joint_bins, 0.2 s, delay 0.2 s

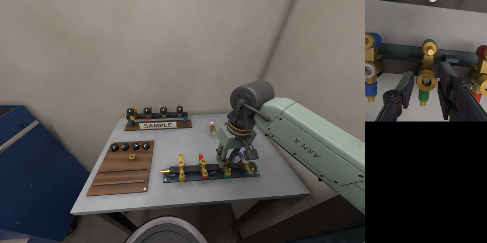R joints 119 102 -62 130 -62 102 -156, 427 -248 86, 0 1 -100, 13 99 1, 31. Torso joints 586. Base. Camera 237 -26 468, 73 -23 -64, -30 -95 0

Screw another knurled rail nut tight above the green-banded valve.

130 131 127 128 129 125 188 43 128 128 128 128
